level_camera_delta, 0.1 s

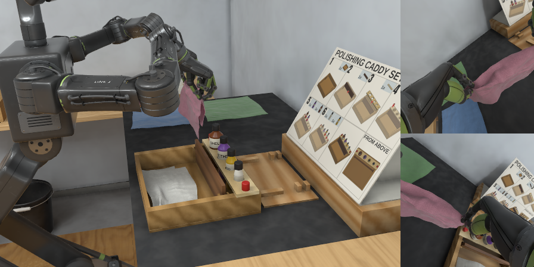R -19 394 1244, -1 100 6, 98 0 21, 0, tips 12 46 121, 22 45 124, 6 60 123, -10 43 56, -22 42 50. L -63 390 1442, 2 100 -6, -98 1 -21, 0, tips 15 -37 123, 25 -48 125, 5 -55 123, -10 -43 56, -22 -42 51. Base. Camera 591, -2 39 92, 100 5 0

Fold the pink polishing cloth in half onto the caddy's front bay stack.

R485500496499499500500t505508497i498492496m500499500r500500500l501500500 L484500495500500500500t501486495i495510496m500503499r500500500l500500500 B500500500
